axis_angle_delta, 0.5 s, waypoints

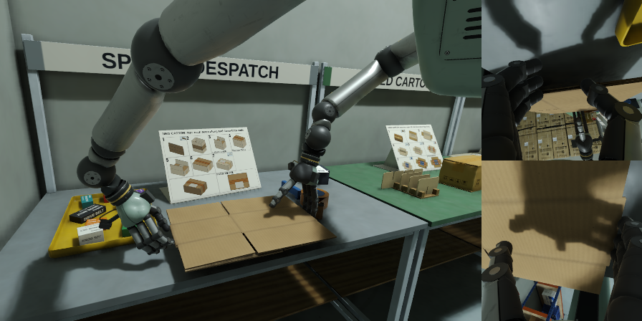R 462 -142 898, 10 29 -95, -31 -90 -31, 126, tips 0 -76 145, 23 74 146, 0 75 147, -23 74 147. L 596 237 877, -19 -55 -81, 81 -55 19, 48, tips 0 34 145, 23 -32 147, 0 -32 147, -23 -32 147. Base. Camera 17 515 1247, 70 -67 -25, -68 -73 3

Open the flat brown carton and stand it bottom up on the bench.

right position: 0.3 0.8 0.2; rotation: -0.96 0.28 0.00 2.9; gripper: 11.7; thumb: 0.0 0.0 0.0; index: 0.0 -0.6 0.2; middle: 0.0 -0.7 0.2; ring: 0.0 -0.7 0.3
left position: -0.2 -0.5 0.6; rotation: -0.91 0.27 -0.33 3.1; gripper: 5.2; thumb: 0.0 0.3 0.1; index: 0.0 0.1 0.0; middle: 0.0 0.0 0.1; ring: 0.0 0.0 0.1
base: 0.0 0.0 0.0
